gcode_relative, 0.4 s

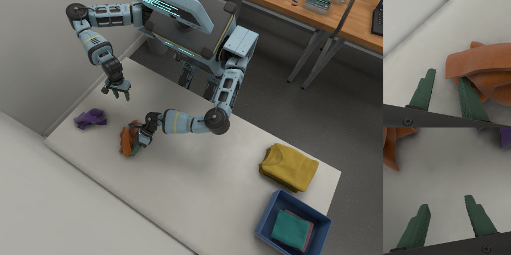R 456 -190 904, 13 4 -99, 29 -96 0, 50. L 654 18 837, 80 -17 -58, -55 -60 -58, 33. Base. Camera 797 446 1898, -35 -21 -91, -53 85 1

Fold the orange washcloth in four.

T2 G91 G1 X0.0 Y0.0 Z0.0 A0.0 B0.0 C0.0 S13.8
